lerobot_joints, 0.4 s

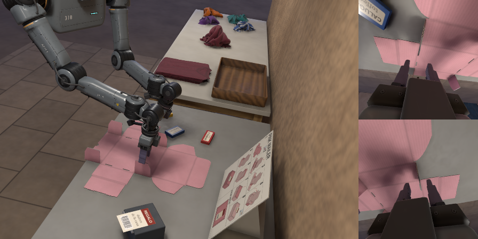R joints 31 -10 -16 52 0 -90 -4, 560 -72 100, -8 -4 -100, 39 -92 0, 44. L joints 12 -6 -11 81 23 -111 14, 426 126 107, -32 -14 -94, 39 -92 0, 44. Torso joints 576. Base. Camera 1333 -995 1013, -48 71 -51, 78 62 12
{"right_j1.pos": 31.5, "right_j2.pos": -9.8, "right_j3.pos": -16.4, "right_j4.pos": 52.0, "right_j5.pos": 0.4, "right_j6.pos": -90.0, "right_j7.pos": -4.5, "right_grip.pos": 47, "left_j1.pos": 11.5, "left_j2.pos": -6.4, "left_j3.pos": -11.4, "left_j4.pos": 80.7, "left_j5.pos": 22.9, "left_j6.pos": -111.1, "left_j7.pos": 13.5, "left_grip.pos": 47, "t1.pos": 576.3, "forward.pos": 0.0, "left.pos": 0.0, "turn_left.pos": 0.0}

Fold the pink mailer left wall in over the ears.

{"right_j1.pos": 31.5, "right_j2.pos": -9.8, "right_j3.pos": -16.4, "right_j4.pos": 49.4, "right_j5.pos": 0.4, "right_j6.pos": -87.3, "right_j7.pos": -4.4, "right_grip.pos": 47, "left_j1.pos": 11.3, "left_j2.pos": -6.2, "left_j3.pos": -11.6, "left_j4.pos": 81.0, "left_j5.pos": 22.9, "left_j6.pos": -111.1, "left_j7.pos": 13.7, "left_grip.pos": 47, "t1.pos": 576.2, "forward.pos": 0.1, "left.pos": 0.0, "turn_left.pos": 0.0}
